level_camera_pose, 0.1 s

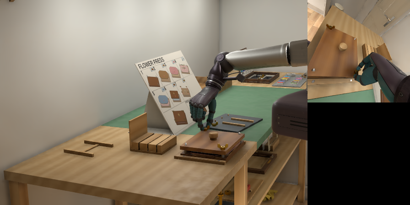R 162 448 1599, 0 100 2, -79 1 -62, 4, tips 15 34 124, 16 61 125, 6 44 74, -9 40 66, -21 39 59. Base. Camera 505, -1 22 98, 100 4 0
R540612650500600502421501438004t500500500i500500500m500500500r500500500l500500500 B500500500

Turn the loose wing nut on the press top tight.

R541612650501600493400500494004t500499500
